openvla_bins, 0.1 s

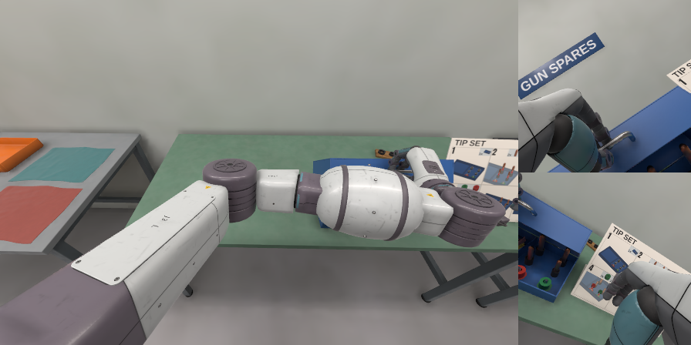R 705 128 492, 0 72 69, 17 -68 71, 90, tips 21 3 153, 30 113 155, 5 113 154. L 421 -5 590, 8 12 99, -9 99 -12, 0, tips 20 -45 153, 30 -66 154, 6 -65 153. Base. Head 0 44. Camera 646, 0 -72 -69

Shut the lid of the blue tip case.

128 128 128 128 128 128 193 128 128 128 128 128 128 128 128 128 128 134 128 130 128 128 0 128 128 128 128 128 128 128 128 128 128 128 128 128 128
